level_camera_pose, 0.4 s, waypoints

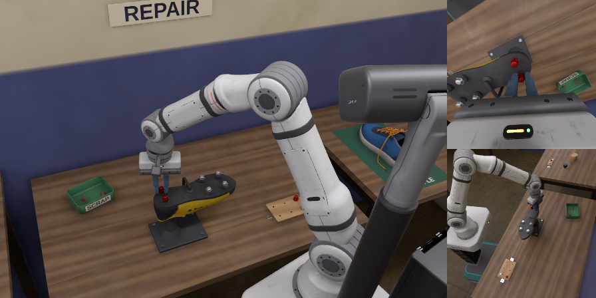R -132 862 880, 0 100 0, -99 0 -11, 15. Base. Camera 1057, 4 63 78, 100 -6 0
R467716470500600500401500489015 B500500500

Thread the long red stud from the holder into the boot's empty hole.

R467716470499600501432499573000 B499500500
